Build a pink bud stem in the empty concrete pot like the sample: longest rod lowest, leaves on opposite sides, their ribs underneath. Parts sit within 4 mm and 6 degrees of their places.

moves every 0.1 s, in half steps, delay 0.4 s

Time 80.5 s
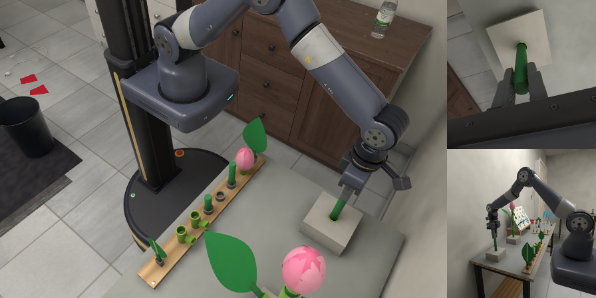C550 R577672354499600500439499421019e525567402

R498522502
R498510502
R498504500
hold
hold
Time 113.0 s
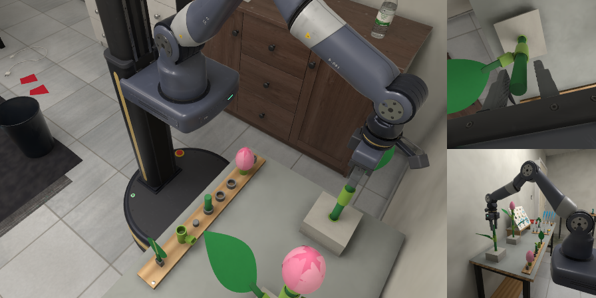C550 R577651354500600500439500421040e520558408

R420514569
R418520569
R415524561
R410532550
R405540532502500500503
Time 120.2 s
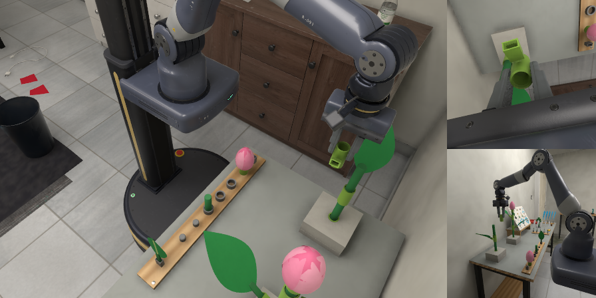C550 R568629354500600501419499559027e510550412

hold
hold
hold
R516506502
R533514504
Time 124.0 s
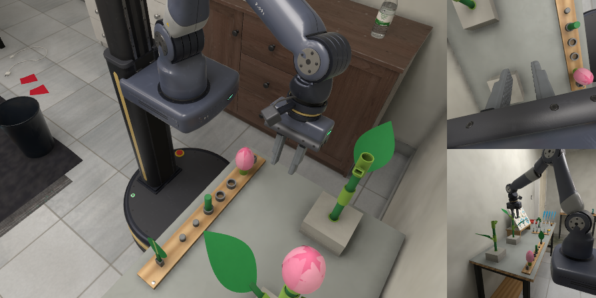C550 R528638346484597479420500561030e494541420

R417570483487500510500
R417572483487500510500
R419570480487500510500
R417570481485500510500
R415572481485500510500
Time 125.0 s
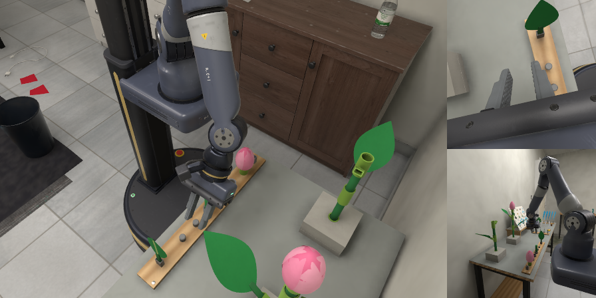C550 R482678336467585458420500561030e490552397

R468544488
R487518496
hold
hold
hold
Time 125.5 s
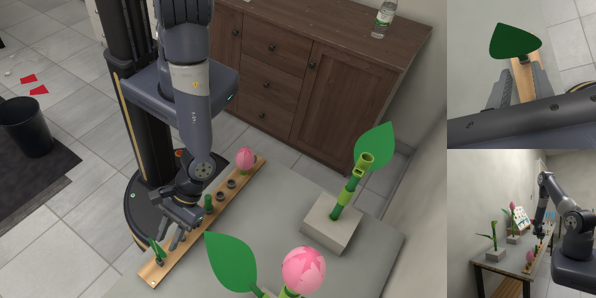C550 R466696332465581454420500561030e484566381

hold
hold
R502498500
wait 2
R500500500
hold
R498502500498500500500
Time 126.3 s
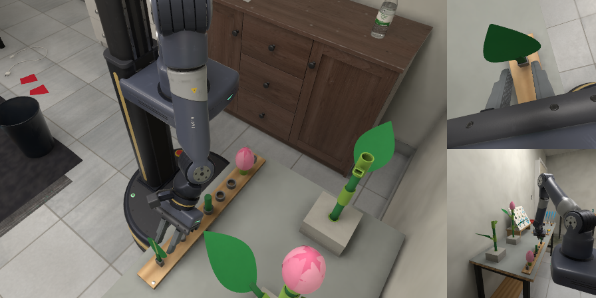C550 R467696332464581454420500561030e484566381

R493514495496500502500
R487528490496502502500
R486532486
R488526485
R493514491
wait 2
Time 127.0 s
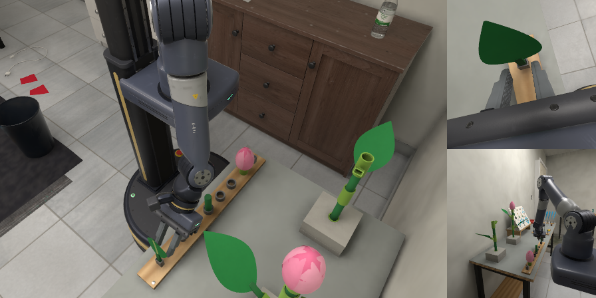C550 R465701330463580452421500561030e484572376

R500498502500500500470
hold
hold
hold
hold
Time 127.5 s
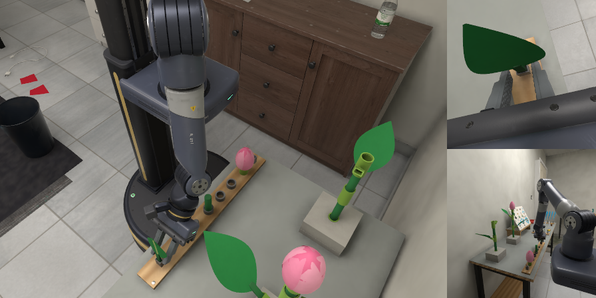C550 R464703328463580452421500561027e483574375

hold
R500496500
R500478502
R500458502
R502446500
R510442497
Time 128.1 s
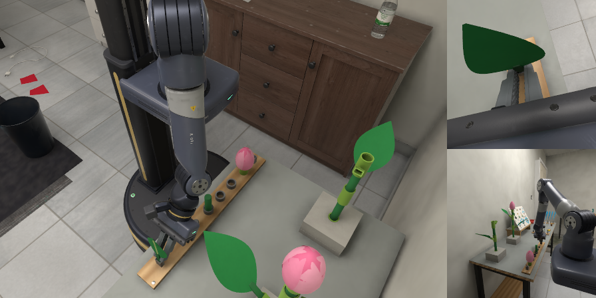C550 R464703328463580452421500561011e483573375

R533438506506500497500
R555438519511500493500
R572440529515500488500
R581442534518500486500
R584444538520500485500
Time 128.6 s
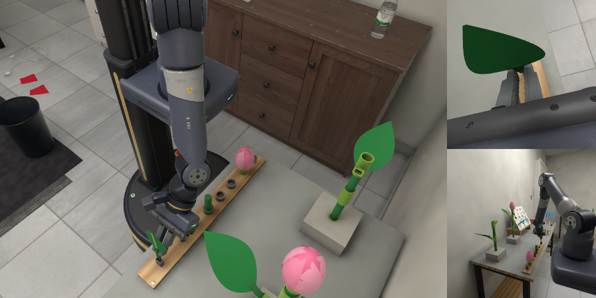C550 R467689328464581454421500561011e484562385

R584444538520500485500
R586444537520498483500
R587444533522498483500
R588442529522500483500
R588442525520500483500
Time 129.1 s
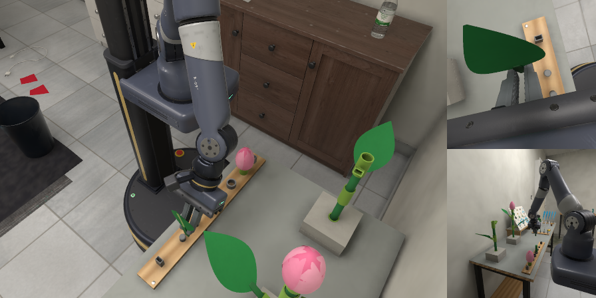C550 R486674336473590466421500561011e489549401

R588442523520500485500
R587440519520500485500
R588440513520500485500
R590440510522500485500
R590442507522500485500
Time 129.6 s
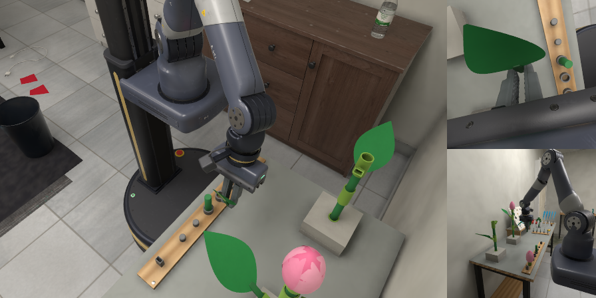C550 R513656345489598485420500560011e492544412

R587442503520502485500
R589440501520502485500
R589440501518500486500
R591442500518500486500
R589450505516500486500
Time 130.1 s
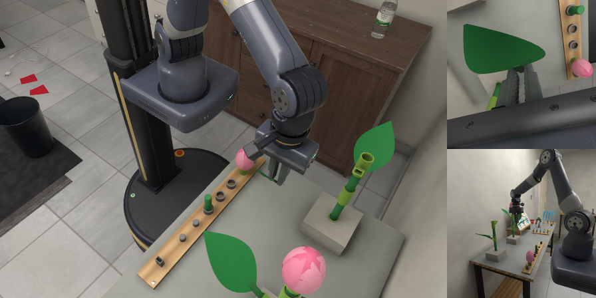C550 R538640347502600504420500561011e497545411

R577468506511500491500
R559486506
R535496506502500498500
R510498503
hold
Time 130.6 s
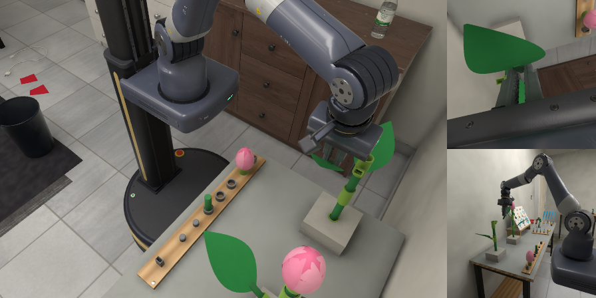C550 R560627347514597518420500560011e506552405

hold
hold
hold
hold
R496498501
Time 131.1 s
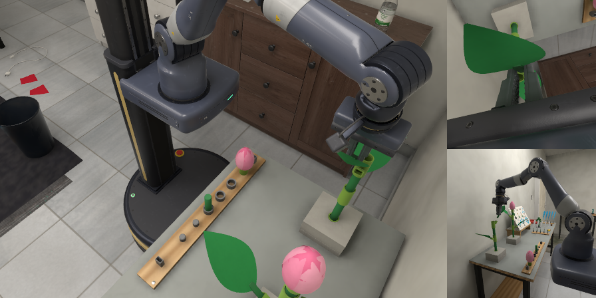C550 R567626348515597519420500560011e508554404

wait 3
R502508484
R508516469500502502500
R509520473
R506520487
R504520499
R505518507
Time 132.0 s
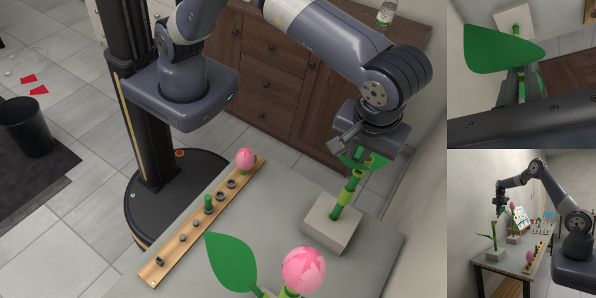C550 R567628344514597519421500561011e510557401

R508520515
R513520521
R513518521
R510514517
R503506510
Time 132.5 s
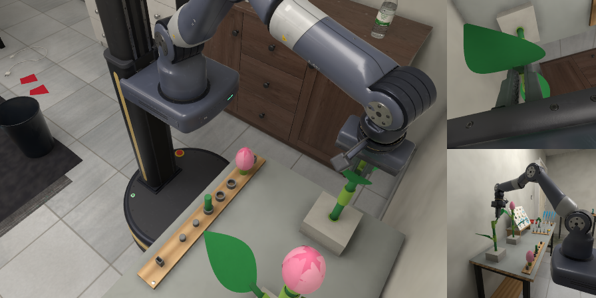C550 R570634344514597519421499561011e511559399

R501502504
hold
hold
R498502502500500500513
hold
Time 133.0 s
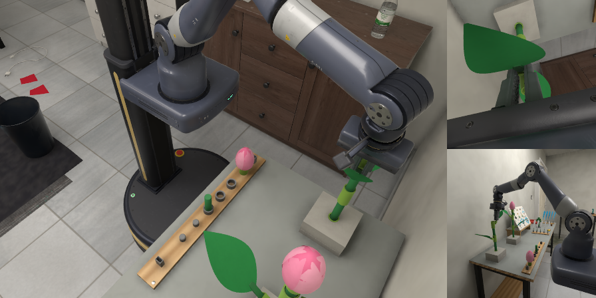C550 R572636347514597519421500561011e513559401

R498502502
hold
R496494501500500500512
R492472497
R484450498
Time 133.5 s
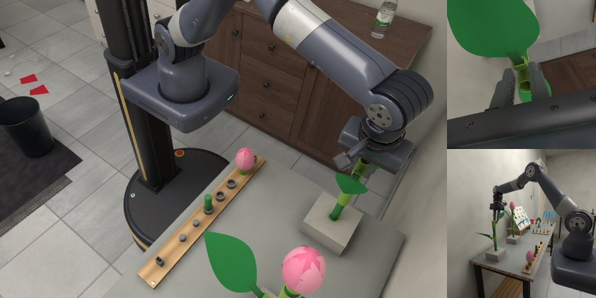C550 R572637348514597519421499561024e513559401

R463444511498494500500
R442454522496488501500
R435488525496478499500
R438524518496468499500
R439540514496464501500
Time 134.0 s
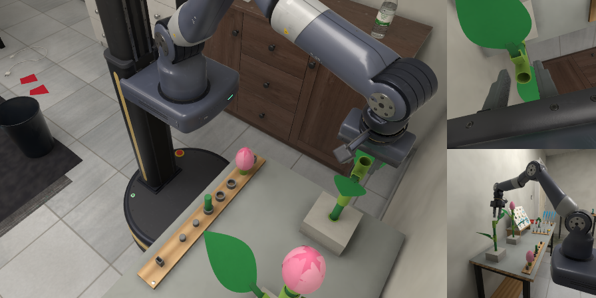C550 R567627348513597518419500559036e509555403

R439542514494464501500
R437540514494464499500
R439540514494464499500
R441542514494466499500
R443544513494466501504
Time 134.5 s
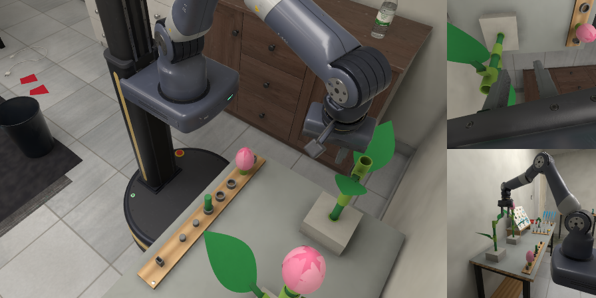C550 R550635353509598517405503532036e501548409

R443544513494466501500
R445544511494466499500
R447546513494464499500
R447548511492464501500
R449550511492466501500
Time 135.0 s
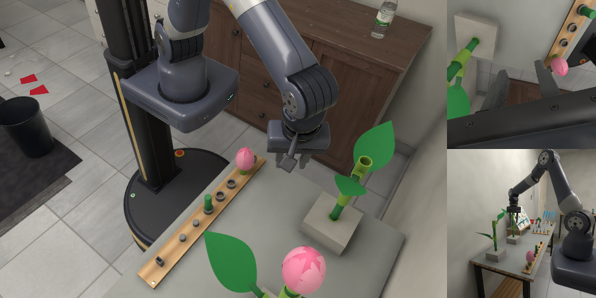C550 R535646356505599515400505502040e496545411

R449552511494464499500
R449552511494464499500
R451552510494464501500
R453552512494466501500
R453554510494466499500
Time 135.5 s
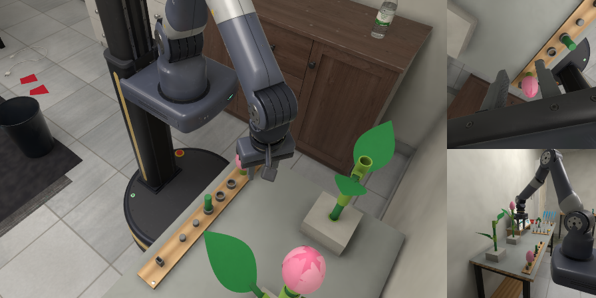C550 R520661360502600509407505464040e493544410

R451554510494466499500
R451552510494466501500
R449554511494466501500
R447556511494468499500
R445548513496476499500
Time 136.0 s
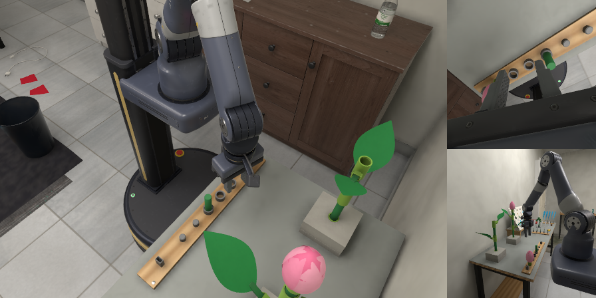C550 R507676363500600504424503435040e490547405

R449536513496488501500
R469520508
hold
hold
hold
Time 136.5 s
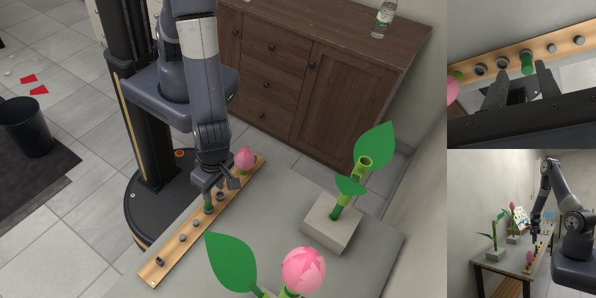C550 R493689366500600500439500420040e486551397

hold
R500500500
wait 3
R500516502
R502532502
R502540502
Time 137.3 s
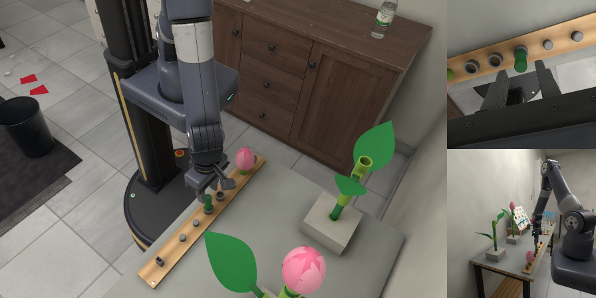C550 R493689366500600500439500421040e486552396

R500542502
R498536502
R498526500
R500514500500500500500
hold
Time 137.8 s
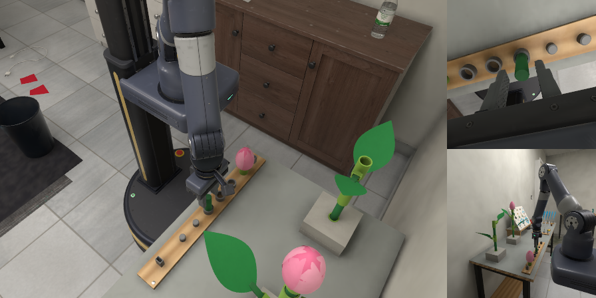C550 R493698366500600500439500421040e488557390

hold
R498498502500500500460
hold
hold
R500500500
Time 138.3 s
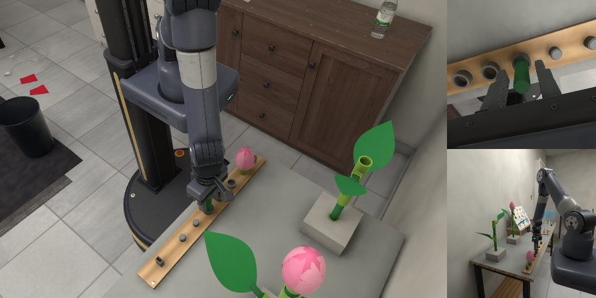C550 R493701366500600500439500421040e488560387

hold
hold
R500496500
R500478500
R504454499
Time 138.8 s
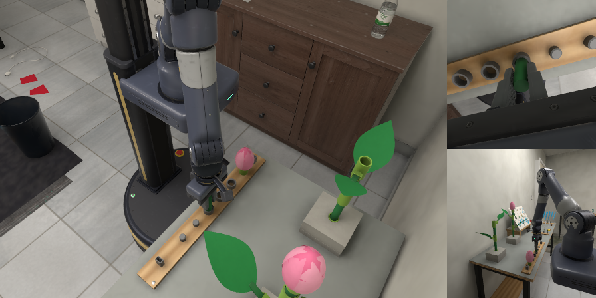C550 R493701366500600500439500421019e488560387

R517436494
R533426490
R553422485
R569422485
R577422484
R577422484
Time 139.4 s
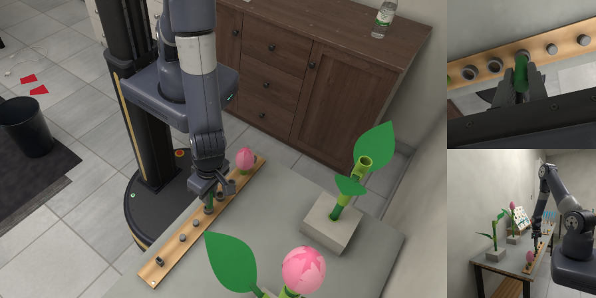C550 R496690365500600500439500421019e488551397

R577422484
R575422486
R577420484
R577422484
R577422484
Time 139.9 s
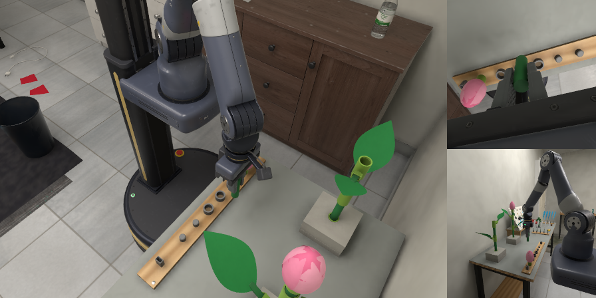C550 R517667360499600500439499421019e493544410

R575422484
R573422485
R575422484
R575424486
R577424484
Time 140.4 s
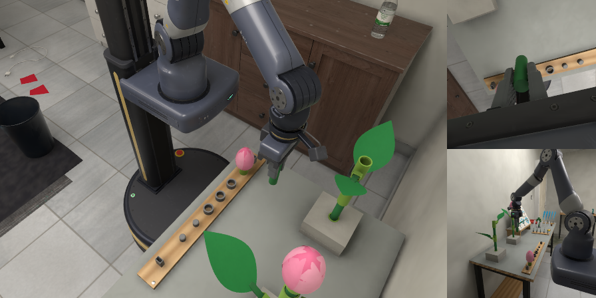C550 R536647356499600500439499421019e497543416

R579428484
R579438484
R573468485
R563496486
R535506491
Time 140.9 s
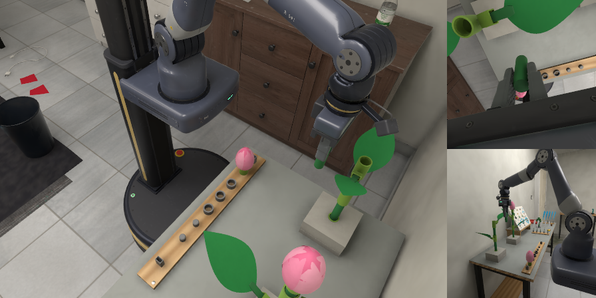C550 R560624351499600500439499421019e505547413

R508502497500500498500
R498498500
hold
R500500502
R510504517
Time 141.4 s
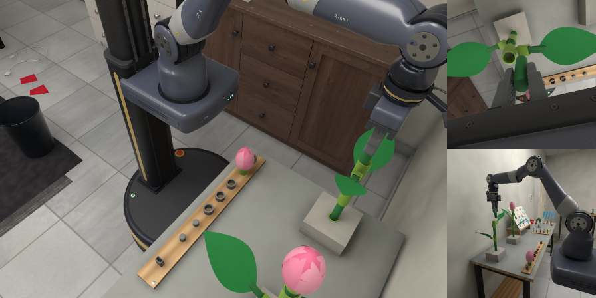C550 R573620348499600500439500421019e514554409

R520510528
R517514526
R508518513
R501520506
R498520502
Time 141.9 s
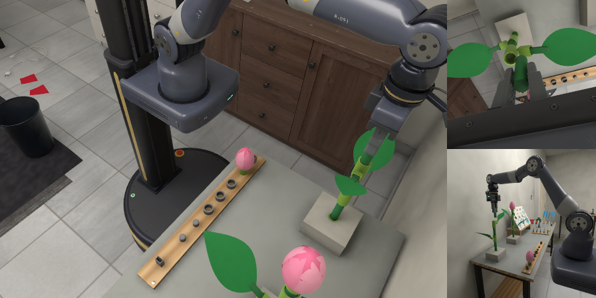C550 R575621350500600500439500421019e515554410

R498524500
R498530500
R498528500
R498522500
R498512500
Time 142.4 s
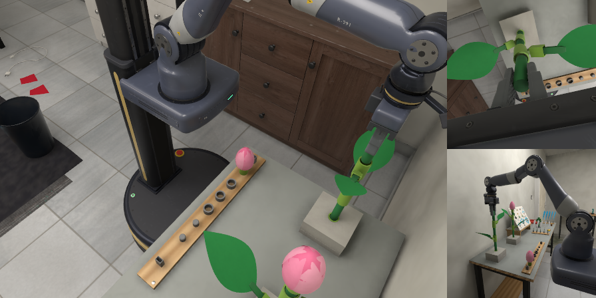C550 R577627353500600500439500421019e516554410

R496504501
hold
hold
hold
hold
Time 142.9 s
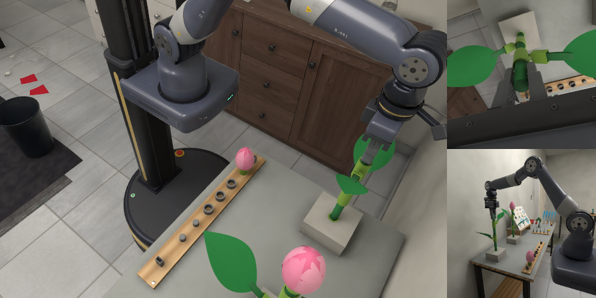C550 R577632353500600500439500421019e516555409

hold
R498502500500500500514
hold
hold
hold
R498490502500500500507
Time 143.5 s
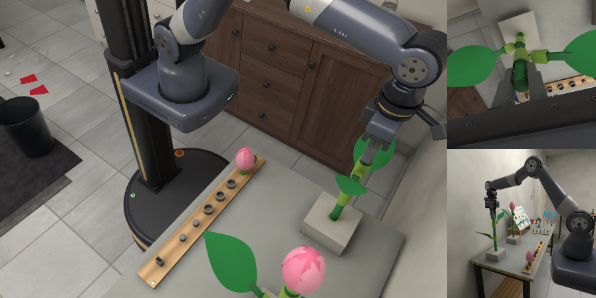C550 R577633353500600500439500421023e516555409

R496464502
R491444507
R471448522
R454474536
R441518546
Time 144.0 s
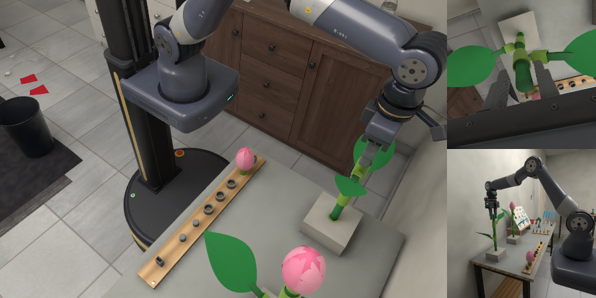C550 R577631353500600500439500421040e516555410

R438556550
R438568552
R438568552
R438568550
R438568550500500500536
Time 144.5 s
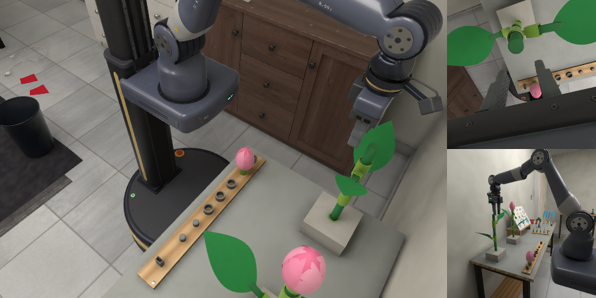C550 R566627361500600500439500421040e506545419

R438568550
R440568550
R438570550
R438570550
R438568550
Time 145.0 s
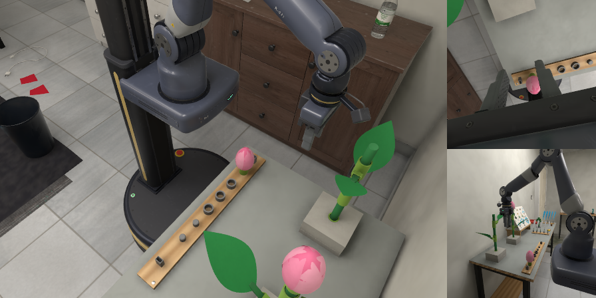C550 R550647375500600500439500421045e499540425

R438568550
R438568550
R442562548
R449550543
R462532531
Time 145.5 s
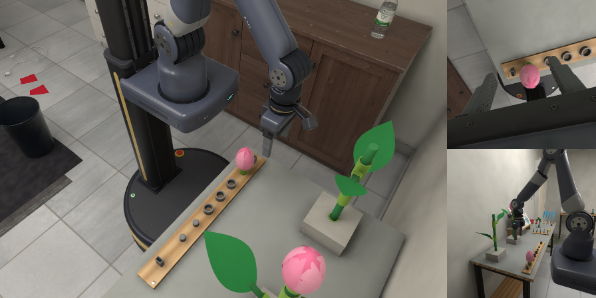C550 R531668391500600500439500421076e497540425

R478516517
hold
hold
R500518500
R500538500
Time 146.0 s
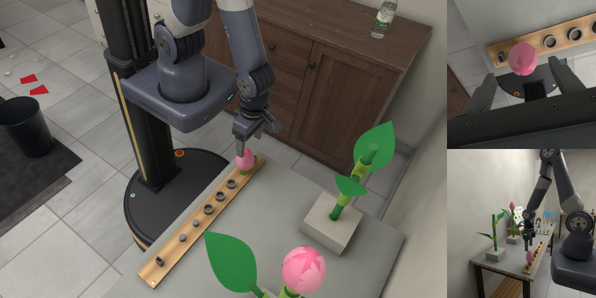C550 R520680400500600500439500421076e500542422

R500552498
R500556498
R498556500
R498556500
R500548500
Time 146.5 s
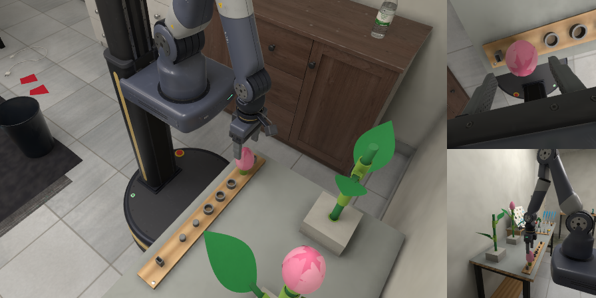C550 R520686401500600500439500421076e506546415

R500534500
R498516500
R498504500
hold
R500498500500500500460
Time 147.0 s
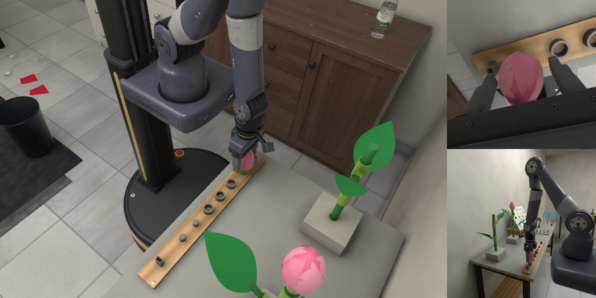C550 R520700400500600500439500421076e516558405

R500498500500500500460
R498500500500500500460
R498500502500500500460
R498500502500500500460
R498500500500500500490
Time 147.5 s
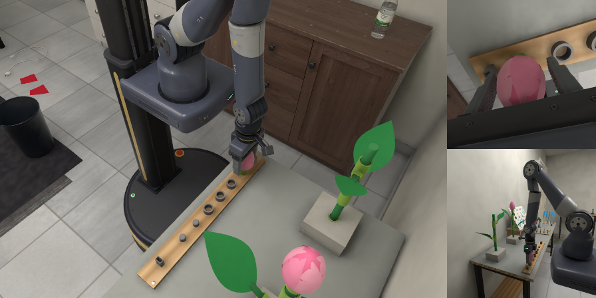C550 R520701400500600500439500421058e516558404

R498496500500500500490
R500478500500500500490
R500458500
R505442495
R517432488500496500500
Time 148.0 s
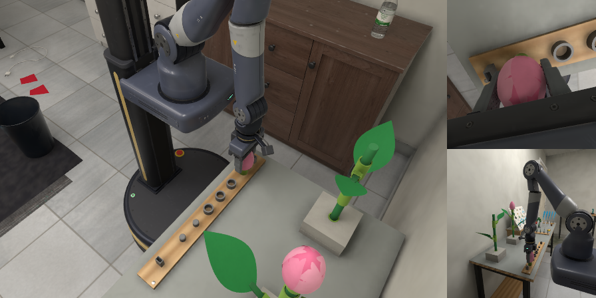C550 R520701400500600500439500421054e516558404

R531424478500488500500
R543422470500478500500
R550418463500474500500
R552416463500474500500
R552414463500472500500
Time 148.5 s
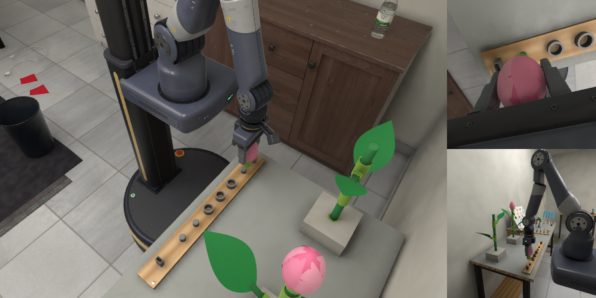C550 R523685398500600500443500418054e505546417

R550418465500472500500
R550418463500472500500
R550418463500472500500
R552416463500472500500
R552416463500472500500
